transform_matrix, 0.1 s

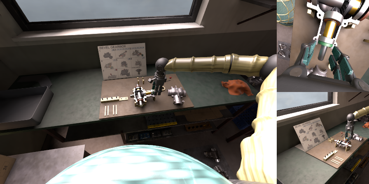R 701 -159 96, -1 4 -100, 99 10 -1, 52. Base. Head -2 49. Camera 129 -2 736, 66 -2 -75, -3 -100 0
matrix: -0.104 0.995 -0.010 0.701 0.994 0.104 0.044 -0.159 0.044 -0.005 -0.999 0.096; gripper: 0.052
base: 0.000 0.000 0.000
head: -0.031 0.851

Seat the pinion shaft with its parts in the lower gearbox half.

matrix: -0.104 0.995 -0.011 0.701 0.994 0.105 0.038 -0.158 0.039 -0.006 -0.999 0.095
